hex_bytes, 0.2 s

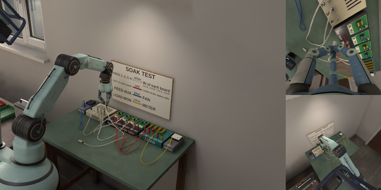R -216 954 1770, -2 100 -3, 100 1 -8, 1, tips 0 -8 146, 7 4 146, -10 5 148. Base. Camera 1131, 1 45 89, 100 -3 0

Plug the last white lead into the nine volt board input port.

9048969BF7EE83580DFFF800800800800800800800800800800800800
